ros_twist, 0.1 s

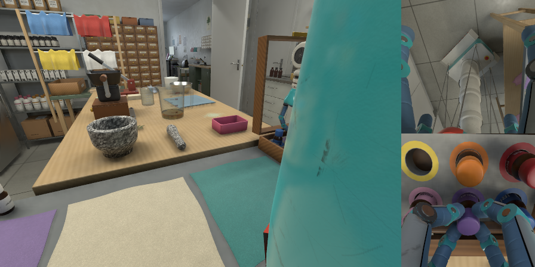R 134 -684 933, 0 1 -100, 99 15 0, 17, tips 0 -14 123, 14 0 123, 0 16 123, -16 0 123. L 323 327 1168, 0 1 -100, 100 -1 0, 126, tips 0 73 123, 73 0 123, 0 -73 123, -73 0 123. Base. Head -60 24. Camera 122 -80 1151, 46 -79 -41, -86 -51 0

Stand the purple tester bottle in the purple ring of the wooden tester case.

right_twist: {linear: {x: 0.000, y: 0.001, z: -0.029}, angular: {x: 0.00, y: 0.00, z: 0.00}}
right_gripper: {position: 0.002}
right_thumb: {thumb_x: 0.000, thumb_y: 0.000, thumb_z: 0.000}
right_index: {index_x: 0.000, index_y: 0.000, index_z: 0.000}
right_middle: {middle_x: 0.000, middle_y: 0.000, middle_z: 0.000}
right_ring: {ring_x: 0.000, ring_y: 0.000, ring_z: 0.000}
left_twist: {linear: {x: 0.000, y: 0.000, z: 0.000}, angular: {x: 0.00, y: 0.00, z: 0.00}}
left_gripper: {position: 0.126}
left_thumb: {thumb_x: 0.000, thumb_y: 0.000, thumb_z: 0.000}
left_index: {index_x: 0.000, index_y: 0.000, index_z: 0.000}
left_middle: {middle_x: 0.000, middle_y: 0.000, middle_z: 0.000}
left_ring: {ring_x: 0.000, ring_y: 0.000, ring_z: 0.000}
cmd_vel: {linear: {x: 0.000, y: 0.000}, angular: {z: 0.00}}
head: {pan: 0.00, tilt: 0.00}
